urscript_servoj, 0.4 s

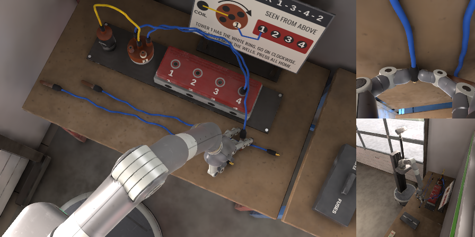R joints 12 53 -1 98 -56 30 24, 627 -229 5, 9 -37 -92, 100 0 10, 10, tips 0 -20 156, 30 116 164, 0 14 160, -30 109 170. Torso joints 803. Base. Camera 360 -190 1507, 19 13 -97, 58 -81 0
servoj([0.2126, 0.9333, -0.0208, 1.7101, -0.9708, 0.5273, 0.4176])
rq_move(238)
set_thumb([0.000, -0.020, 0.156])
set_index([0.030, 0.116, 0.164])
set_middle([0.000, 0.014, 0.160])
set_ring([-0.030, 0.109, 0.170])
set_torso([0.803])
set_base([0.000, 0.000, 0.0000])

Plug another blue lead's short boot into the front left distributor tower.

servoj([0.2267, 0.8564, -0.0115, 1.7672, -0.9590, 0.5562, 0.3724])
rq_move(255)
set_thumb([0.000, -0.007, 0.150])
set_index([0.030, 0.104, 0.171])
set_middle([0.000, -0.009, 0.145])
set_ring([-0.030, 0.102, 0.173])
